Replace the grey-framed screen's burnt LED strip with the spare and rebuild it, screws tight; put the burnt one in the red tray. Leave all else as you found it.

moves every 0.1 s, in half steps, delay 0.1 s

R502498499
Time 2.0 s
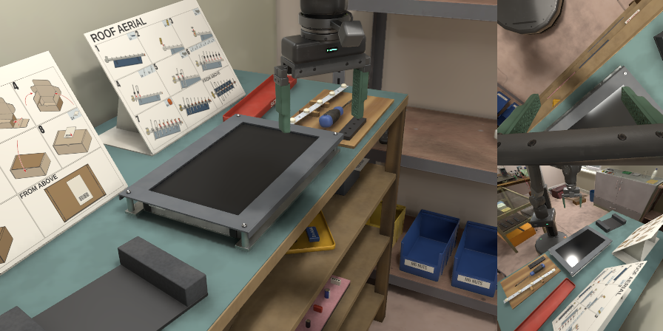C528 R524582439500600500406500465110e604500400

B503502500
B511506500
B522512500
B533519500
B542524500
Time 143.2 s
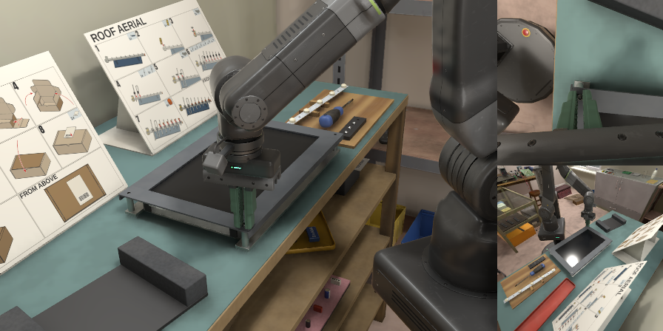C528 R493624435500600500405500532007e557498429

R501500502500384500500
R501500502500384500500
R501500502500384500500
R501500502500382500500
R501500502500382500500
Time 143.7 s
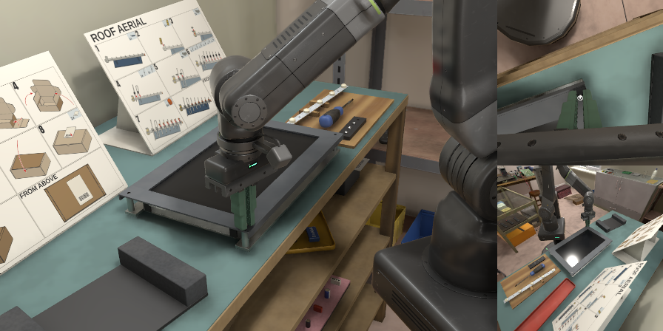C528 R493624435500600500436500423007e557498429

R501500502500384500500
R501500502501384502500
R501500502501384502500
R501500502500384500500
R501500502500384500500
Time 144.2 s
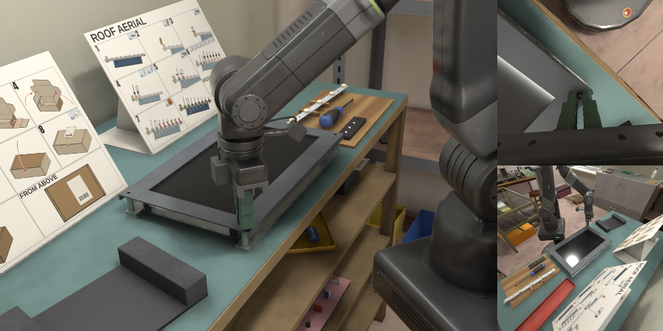C528 R493624435500600500539500408007e557498429

R501500502500384500500
R501500502500384500500
R501500502500384500500
R501500502501384502500
R503500501501384502500
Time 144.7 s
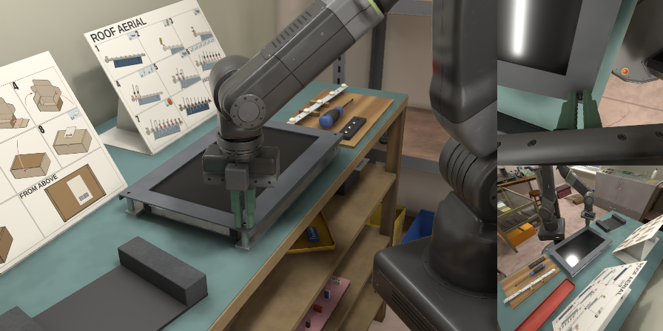C528 R493624435500600500600500492007e557498429

R503500501500384500500
R503500501500384500500
R503500501500384500500
R503500501500388500500
R503500501500408500500
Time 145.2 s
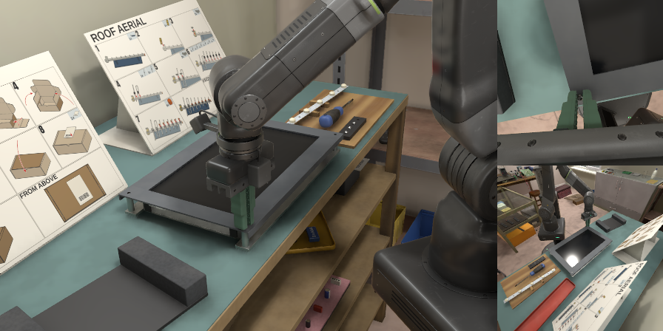C528 R493624435500600500553500585007e557498429

R503500501500432500510
R503500501500464500508
R503500501500488500500
hold
R501500502500508500500
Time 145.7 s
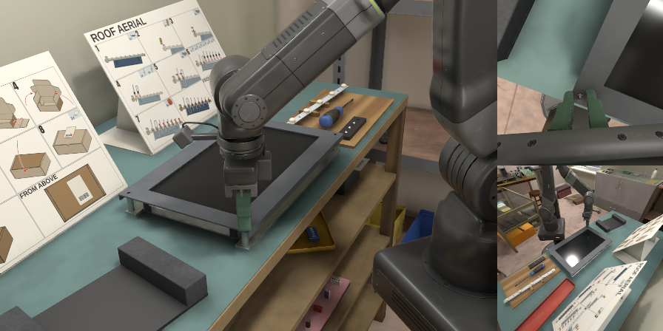C528 R493624435500600500503500600016e557498429

R501498502500550500500
R501498502500594500500
R500498500500612500500
R502498499500616500500
R503500501500616500500
